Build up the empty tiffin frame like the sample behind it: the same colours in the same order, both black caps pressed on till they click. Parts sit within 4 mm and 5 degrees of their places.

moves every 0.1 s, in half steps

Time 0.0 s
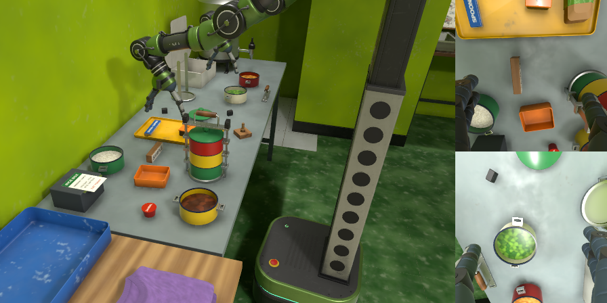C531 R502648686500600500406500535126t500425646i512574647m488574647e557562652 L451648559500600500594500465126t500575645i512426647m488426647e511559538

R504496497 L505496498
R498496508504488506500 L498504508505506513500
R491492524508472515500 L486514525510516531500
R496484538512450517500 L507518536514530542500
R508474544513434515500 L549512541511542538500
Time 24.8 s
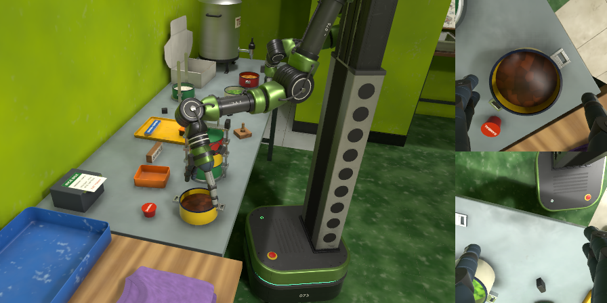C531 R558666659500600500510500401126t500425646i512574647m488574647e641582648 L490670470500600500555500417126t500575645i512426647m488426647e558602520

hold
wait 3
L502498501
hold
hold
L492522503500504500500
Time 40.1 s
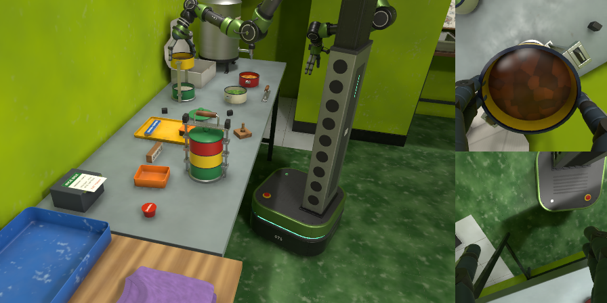C531 R632667756500600500444500417126t500425646i512574647m488574647e689582694 L450640701500600502420501440112t500564646i512435647m488435647e536596665

L504612497
L503616499
L503602499
L503578499
L503554499
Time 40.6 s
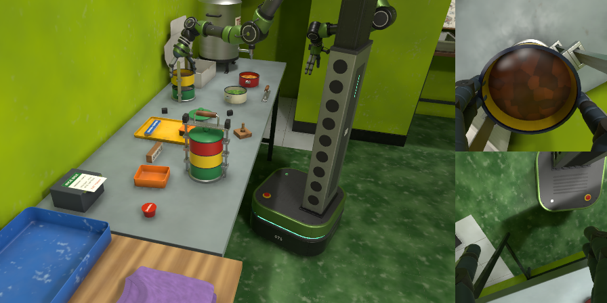C531 R632667756500600500444500417126t500425646i512574647m488574647e689582694 L450660701499600502420500440112t500564646i512435647m488435647e537596664

L503536499
L503520499
hold
hold
hold
L503498499t500481503i500518503m500517503
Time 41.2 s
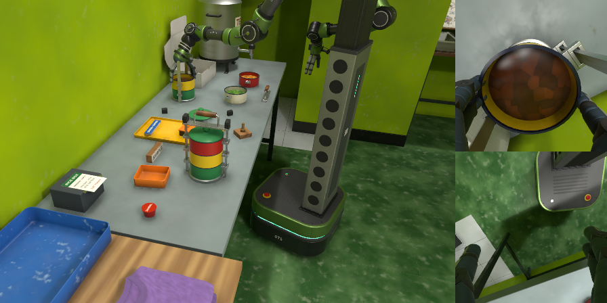C531 R632667756500600500444500417126t500425646i512574647m488574647e689582694 L450667701499600502420501440113t500565646i512434647m488435647e537596665

Lt500494501i500506501m500506501
Lt500501500i500499500m500499500
Lt500502500i500498500m500498500
Lt500502500i500497500m500497500
Lt500503501i500496501m500496501
Lt500508500i500495500m500495500
Lm500496500
Li500498500
Li500499500
L501494498
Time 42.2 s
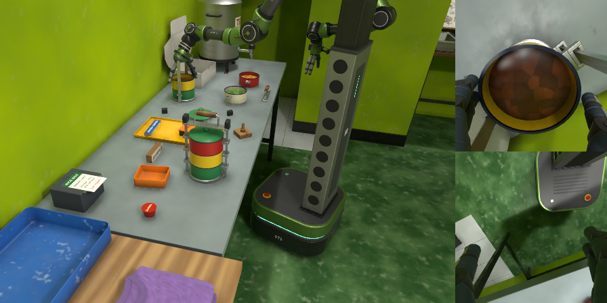C531 R632667756500600500444500417126t500425646i512574647m488574647e689582694 L450667701499600502420500440126t500575646i512426647m488426647e537596665

L501470498
L501440498
L501402498
L501374498
L503356499
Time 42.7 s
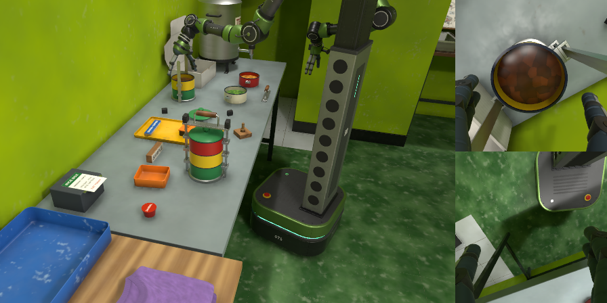C531 R632667756500600500444500417126t500425646i512574647m488574647e689582694 L450654701499600502420500440126t500575646i512426647m488426647e538597664

L508354502500500500500
L537386520
L572428540
L603478559
L619512567498500499500
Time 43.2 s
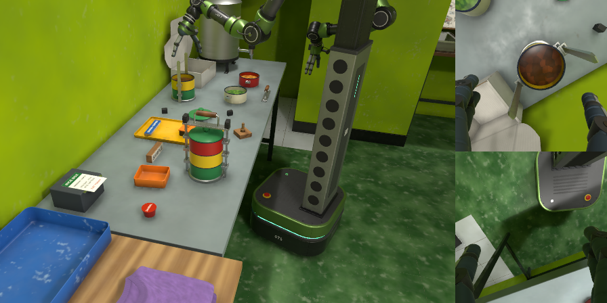C531 R632667756500600500444500417126t500425646i512574647m488574647e689582694 L459634706498600502420500440126t500575646i512426647m488426647e541598665

L625534572
L627546573
L625552572
L625554572
L626556570
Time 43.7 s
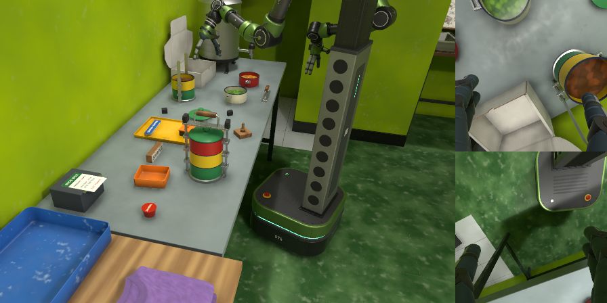C531 R633667756500600500444500417126t500425646i512574647m488574647e689582694 L484642721498600501420499440126t500575646i512426647m488426647e553602666

L625554572
L626556570499502497500
L624554571
L624554571
L624554571
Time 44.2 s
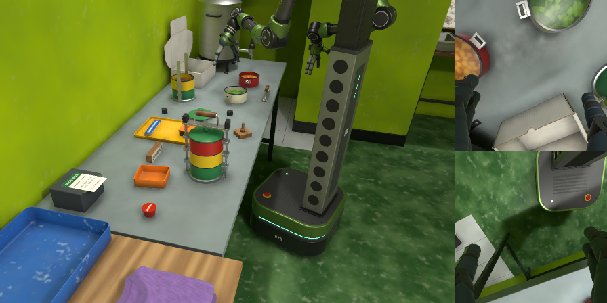C531 R633667756500600500444500417126t500425646i512574647m488574647e689582694 L509654735499600500419499441126t500575646i512426647m488426647e561603668

L625554572
L624554571
L622552570
L614550567
L598542555
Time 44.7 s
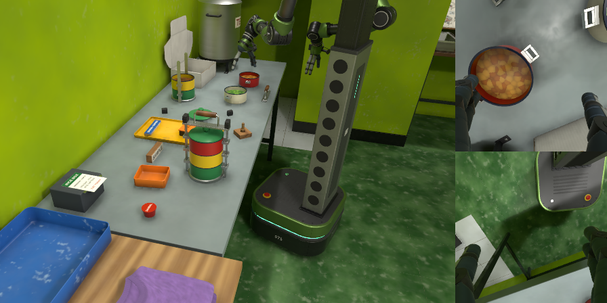C531 R633667756500600500444500417126t500425646i512574647m488574647e689582694 L534665750499600500419499441126t500575646i512426647m488426647e567600676

L575532542
L548520525
hold
hold
hold
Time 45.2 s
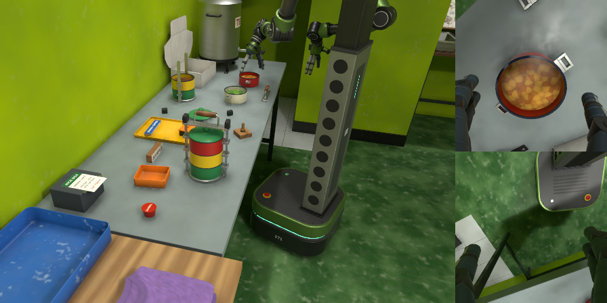C531 R633667756500600500444500417126t500425646i512574647m488574647e689582694 L544669756499600500419499441126t500575646i512426647m488426647e570598682

hold
hold
L499498497498500499500
L499500497
L496500498
hold
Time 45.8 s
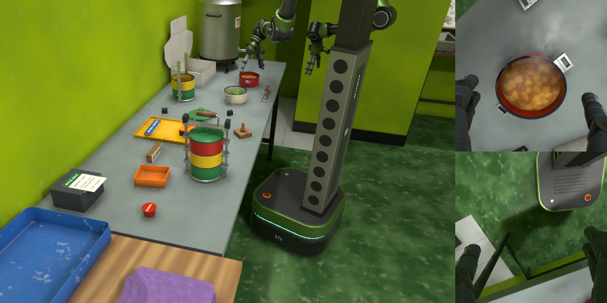C531 R633667756500600500444500417126t500425646i512574647m488574647e689582694 L544669756500600500419499441126t500575646i512426647m488426647e569598682

hold
hold
hold
L490524507
L480548515
L480562515
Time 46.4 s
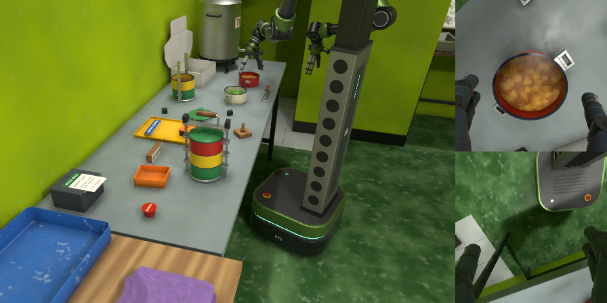C531 R633667756500600500444500417126t500425646i512574647m488574647e689582694 L542672757500600499419499441126t500575646i512426647m488426647e569597684

L489560510
L496542503
hold
hold
hold
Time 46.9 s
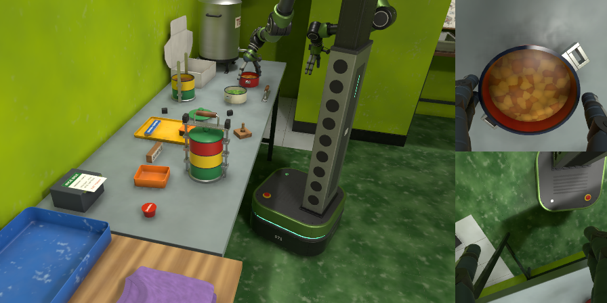C531 R633667756500600500444500417126t500425646i512574647m488574647e689582694 L541681758500600499419499441126t500575646i512426647m488426647e567594689

hold
Lt500496500i500504500m500504500
Lt500488500i500512500m500512500
Lt500493503i500505502m500504502
Lt500500499i500500499m500500499
Lt500495501i500504501m500505501
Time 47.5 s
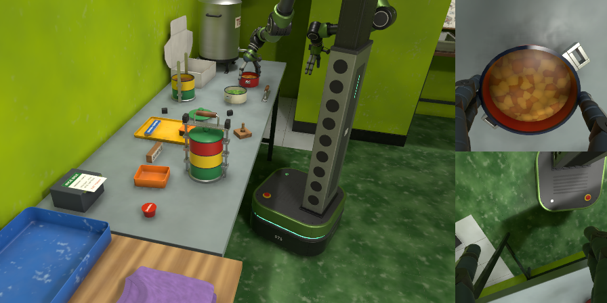C531 R633667756500600500444500417126t500425646i512574647m488574647e689582694 L541681758500600500419499441119t500568647i512433648m488432648e567594689

Lt500480502i500515502m500516502
Lt500468503i500524503m500524503
Lt500468502i500525503m500526503
L499494497t500469502i500527503m500527503
L499468497
L498436495
L488400483
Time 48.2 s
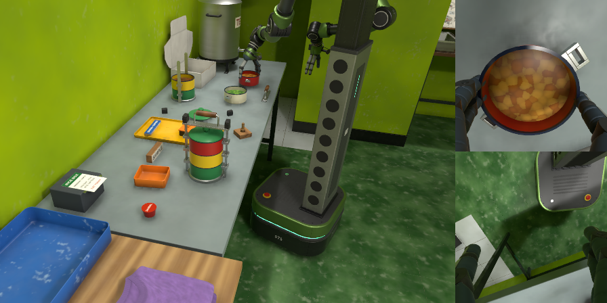C531 R633667756500600500444500417126t500425646i512574647m488574647e689582694 L541677758500600500419499441112t500564647i512435648m488435648e568595687

L475378464
L455376441
L439386423
L428402409
L420414401
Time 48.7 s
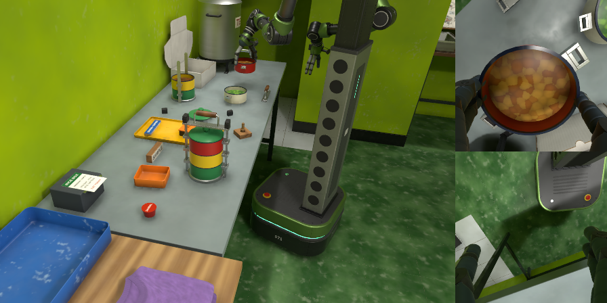C531 R633667756500600500444500417126t500425646i512574647m488574647e689582694 L533656749500600500419500441112t500564647i512435648m488435648e566601674

L414426396
L410434396
L404438398
L398438402
L393440408
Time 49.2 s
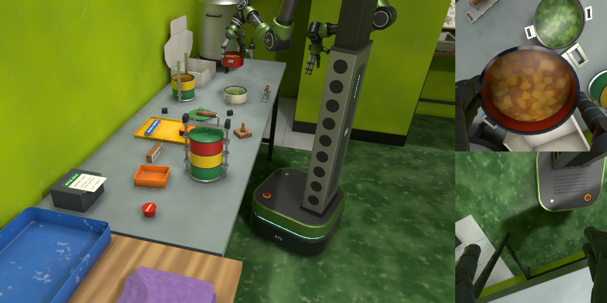C531 R633667756500600500444500417126t500425646i512574647m488574647e689582694 L513641727500600500419500441112t500564647i512435648m488435648e564605662

L387438416
L383440425
L377438433
L373440441499498502500
L370438448
